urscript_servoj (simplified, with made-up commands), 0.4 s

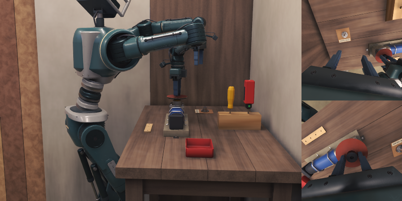R joints 106 36 -110 118 -83 75 124, 381 -113 151, 0 1 -100, 70 71 1, 39. L joints 107 -3 -100 43 110 -95 -6, 569 -7 283, 0 0 -100, -79 -62 0, 62. Torso joints 434. Base. Camera -495 -1704 448, 41 89 -18, 91 -42 0
right: servoj([1.8441, 0.6280, -1.9128, 2.0565, -1.4569, 1.3034, 2.1581])
right: rq_move(164)
left: servoj([1.8718, -0.0533, -1.7497, 0.7507, 1.9183, -1.6579, -0.1100])
left: rq_move(111)
set_torso([0.434])
set_base([0.000, 0.000, 0.0000])

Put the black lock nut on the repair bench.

right: servoj([1.8432, 0.6283, -1.9121, 2.0559, -1.4561, 1.3032, 2.1649])
right: rq_move(204)
set_base([0.000, 0.000, -0.0001])
